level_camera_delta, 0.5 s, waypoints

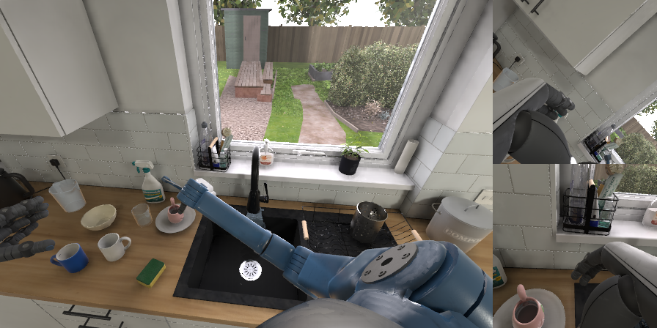R -256 681 709, -45 87 21, 41 -1 91, 105, tips 21 3 177, 33 129 178, 9 130 178, -14 57 94, -30 56 84. L -481 389 331, 72 9 69, 69 4 -72, 136, tips 21 15 175, 30 -148 177, 6 -149 178, -18 -150 173, -40 -147 146. Camera 1043, 0 56 83, 100 0 0

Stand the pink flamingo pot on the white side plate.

R509496497499500500500t500500500i500500500m500499500l500500500 L500500500
